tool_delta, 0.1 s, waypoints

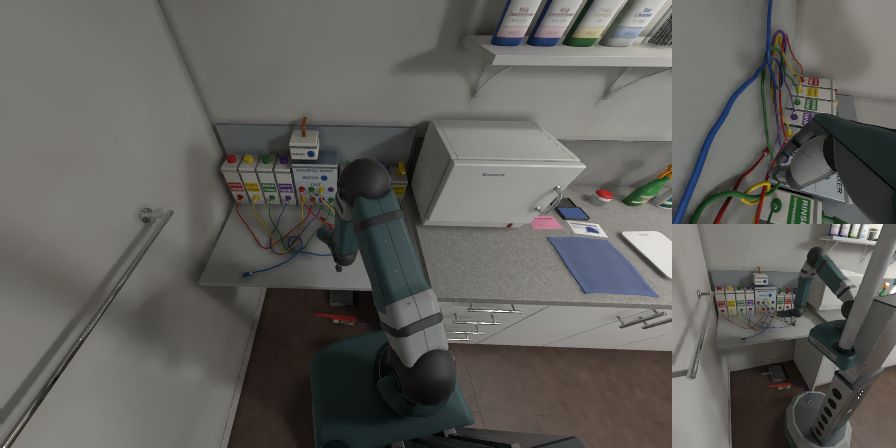R -20 749 598, 28 60 74, -90 -11 43, 0, tips 15 36 125, 16 57 126, 6 44 74. Base. Head -10 49. Camera 1661, 0 76 65, 100 0 0

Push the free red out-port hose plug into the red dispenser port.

R501498519499501499501t500500500i500500500m500500500 B500500500 E499500
